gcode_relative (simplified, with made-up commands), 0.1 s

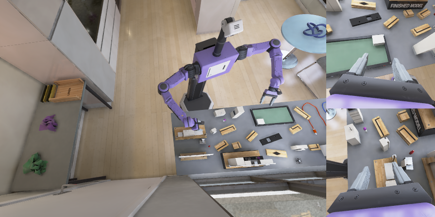R 515 -323 160, 15 56 -81, 97 -26 0, 64. L 527 326 140, 55 -38 -75, -58 -82 0, 69. Base. Camera 741 -630 1347, -39 5 -92, 33 94 -9

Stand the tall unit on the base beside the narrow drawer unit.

T1 G91 G1 X-1.1 Y22.9 Z4.9 A0.1 B-0.2 C0.1 S64.4
